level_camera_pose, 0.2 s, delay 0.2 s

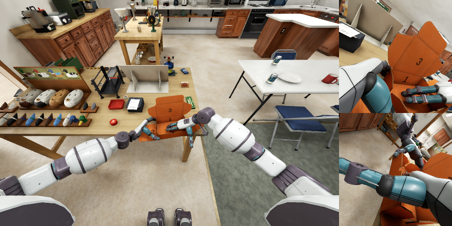R 100 730 446, 3 98 22, -100 2 8, 119, tips 154 11 55, 33 175 123, 6 172 142. L -80 698 443, 91 41 6, 6 1 -100, 119, tips 22 22 146, 29 -138 144, 6 -134 151. Base. Head 0 50. Camera 1534, 0 77 64, 100 0 0
R525682361503598522400502508119t500500500i500500500m500500500 L480675361591541506506501400119t500500500i500500500m500500500 B500500500 E500500

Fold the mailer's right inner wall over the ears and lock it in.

R525683361507598521400506508119i500501499m504500497 L480675361591541505505501400119t497486504i500507504m500516504
